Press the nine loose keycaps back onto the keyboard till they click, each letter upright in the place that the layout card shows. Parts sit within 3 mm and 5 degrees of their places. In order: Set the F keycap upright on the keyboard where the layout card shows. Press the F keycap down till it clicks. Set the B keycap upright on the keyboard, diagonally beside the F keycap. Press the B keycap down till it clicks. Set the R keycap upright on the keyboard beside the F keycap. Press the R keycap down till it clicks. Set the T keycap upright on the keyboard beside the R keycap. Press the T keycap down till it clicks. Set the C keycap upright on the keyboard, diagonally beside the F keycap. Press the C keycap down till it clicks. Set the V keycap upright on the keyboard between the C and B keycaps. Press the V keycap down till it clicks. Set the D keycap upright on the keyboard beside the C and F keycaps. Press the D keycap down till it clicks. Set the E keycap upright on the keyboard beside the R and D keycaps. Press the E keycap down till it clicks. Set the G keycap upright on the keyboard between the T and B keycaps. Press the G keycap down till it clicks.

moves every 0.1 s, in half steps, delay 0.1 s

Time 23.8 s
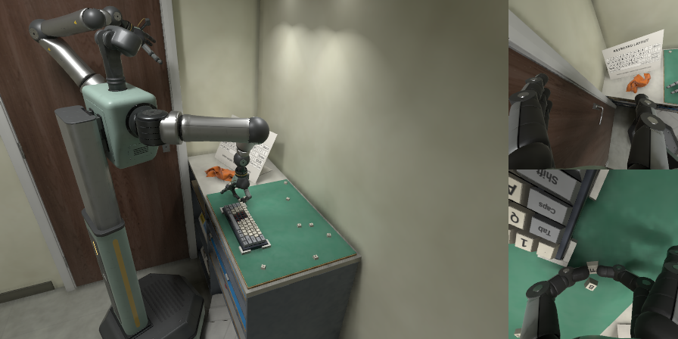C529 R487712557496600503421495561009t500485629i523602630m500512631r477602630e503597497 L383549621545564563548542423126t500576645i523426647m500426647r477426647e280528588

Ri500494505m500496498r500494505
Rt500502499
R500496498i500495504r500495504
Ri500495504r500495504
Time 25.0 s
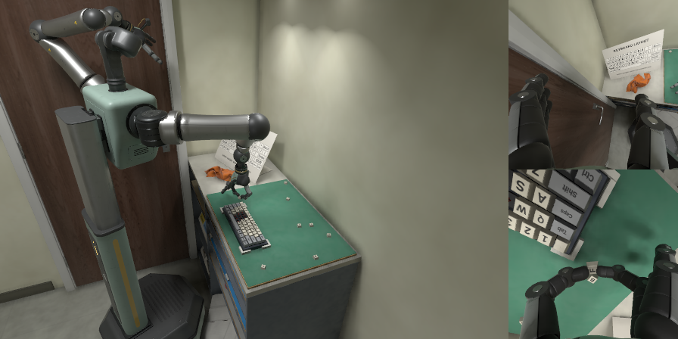C529 R487704553496600503414495550009t500485629i523593637m500512631r477593637e504591491 L383549621545564562548542423126t500576645i523426647m500426647r477426647e280528588

R499464416500442502500e495494411
R499474410500436502500e489502409
R497484407500432502500e486506405
R497494409500434500500e481504416
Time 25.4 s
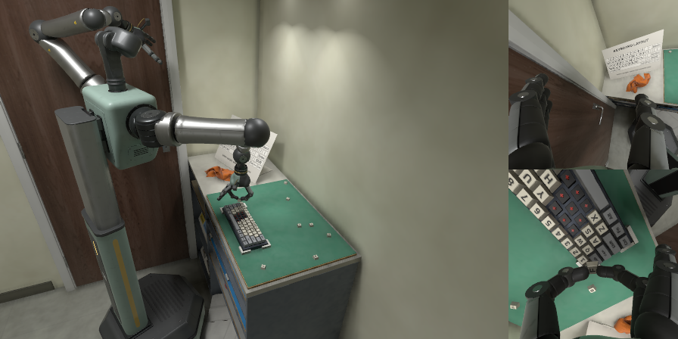C529 R487698533494600501400494505009t500485629i523593637m500512631r477593637e501591469 L383549621545564563548542423126t500576645i523426647m500426647r477426647e280528588

R499504416500438500500e478502426
R498514430498448500500e479518436 Le502506498
R496518450500462500500e480524454
R497518468500478500500e488516473
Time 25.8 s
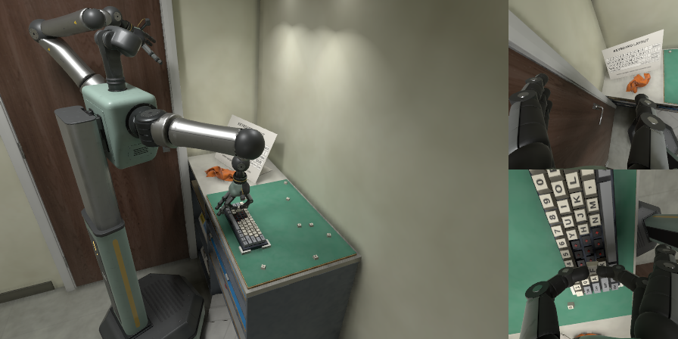C529 R487701518495600499406495467009t500485629i523593637m500512631r477593637e497594455 L383549621545564563548542423126t500576645i523426647m500426647r477426647e280528588

R499516486500492500500
R500508498498498500500
hold
R498500500500500500500
